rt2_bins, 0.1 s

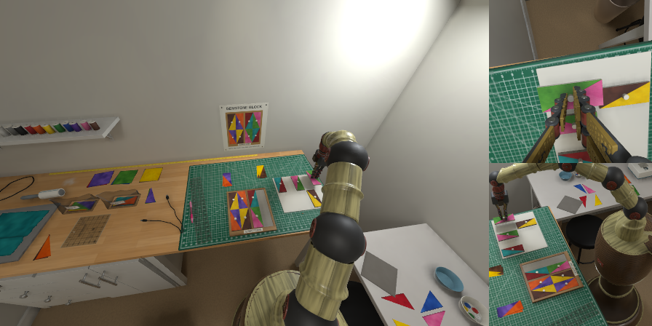R 601 -482 83, 0 0 -100, -96 27 0, 10. Base. Camera 58 159 864, 69 -22 -69, -30 -95 0

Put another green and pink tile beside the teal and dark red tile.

0 127 140 127 130 129 105 255 128 128 128
